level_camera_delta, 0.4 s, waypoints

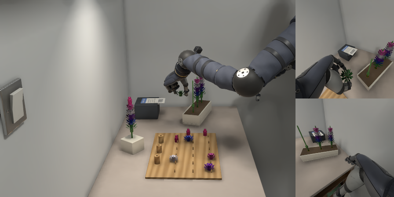R 441 548 1706, -45 86 -22, -49 -3 87, 96, tips 15 -12 123, 21 106 124, 4 106 125, -13 107 122, -28 104 102. L 116 478 1570, 26 91 33, 78 0 -63, 26, tips 15 -19 124, 15 -74 125, 6 -45 63, -10 -43 56, -22 -42 51. Camera 652, -1 30 95, 100 5 0

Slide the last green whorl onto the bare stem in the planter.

R500500500500500500500t500500500i500500500 L558434576500474499485t501489498i501511498m500500500r500500500l500500500
